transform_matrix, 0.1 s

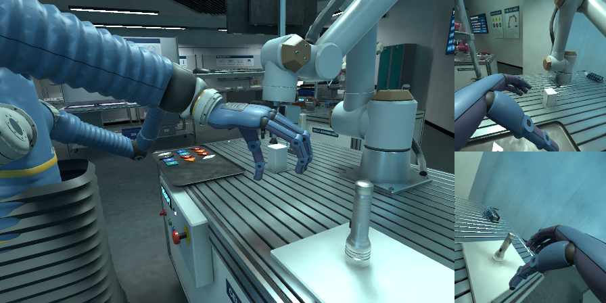R 568 -642 211, 41 -18 -89, 51 -77 39, 76, tips 15 -4 142, 23 87 142, 6 87 142, -10 88 137. L 686 30 240, 18 -73 -66, -98 -10 -16, 116, tips 15 27 139, 23 -111 142, 6 -111 142, -11 -111 137. Camera 307 -1007 367, 39 88 -26, 91 -42 -5
right matrix: 0.753 0.513 0.413 0.568 0.619 -0.766 -0.177 -0.642 0.225 0.388 -0.894 0.211; gripper: 0.076; thumb: 0.015 -0.004 0.142; index: 0.023 0.087 0.142; middle: 0.006 0.087 0.142; ring: -0.010 0.088 0.137
left matrix: -0.057 -0.982 0.181 0.686 -0.675 -0.096 -0.732 0.030 0.736 -0.164 -0.657 0.240; gripper: 0.116; thumb: 0.015 0.027 0.139; index: 0.023 -0.111 0.142; middle: 0.006 -0.111 0.142; ring: -0.011 -0.111 0.137

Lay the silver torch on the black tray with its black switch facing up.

right matrix: 0.692 0.612 0.383 0.582 0.714 -0.659 -0.239 -0.643 0.106 0.438 -0.893 0.206; index: 0.023 0.087 0.143; middle: 0.006 0.087 0.143; ring: -0.010 0.087 0.137
left matrix: -0.058 -0.982 0.181 0.686 -0.674 -0.095 -0.733 0.030 0.737 -0.164 -0.656 0.240
